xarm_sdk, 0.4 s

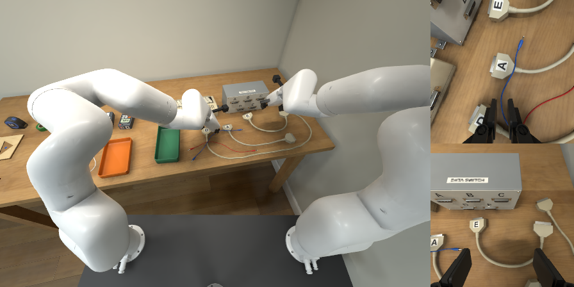R 627 -275 151, 52 10 -85, 19 -98 0, 89. L 556 4 62, 27 -32 -91, -86 -51 -8, 17. Camera -28 0 718, 59 0 -80, 0 -100 0
right.set_servo_cartesian([626.8, -275.1, 150.5, 179.8, -32.0, 11.0])
right.set_gripper_position(850)
left.set_servo_cartesian([555.9, 4.3, 61.9, -175.2, -24.4, -61.4])
left.set_gripper_position(160)

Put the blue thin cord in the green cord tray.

right.set_servo_cartesian([626.7, -275.2, 150.4, 179.8, -31.9, 11.0])
left.set_servo_cartesian([563.6, -4.0, 35.2, -174.9, -24.8, -64.1])
